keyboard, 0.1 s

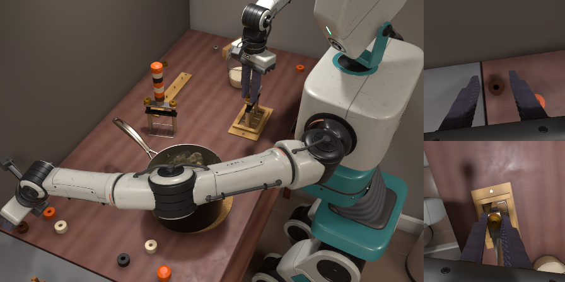R 118 804 1029, 0 100 0, -70 0 71, 22. L -486 889 641, -52 83 22, 40 0 92, 48. Base. Camera 941, 0 69 72, 100 0 0

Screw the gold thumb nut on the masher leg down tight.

R> d1 e11 x22
